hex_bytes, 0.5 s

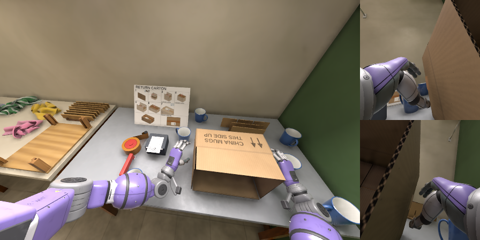R 427 547 323, -27 50 82, 15 -82 55, 75, tips 15 2 125, 21 92 125, 4 92 125, -12 93 121. L 42 547 371, 63 45 64, 1 81 -58, 74, tips 15 -2 124, 21 -91 125, 4 -91 125, -12 -92 121. Base. Head 7 41. Camera 1437, 0 66 75, 100 0 0

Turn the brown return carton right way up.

8F77E986180080080037F8008008008008008008008008008008008008DF81188D8008008003A7800800800800800800800800800800800800800800800800800
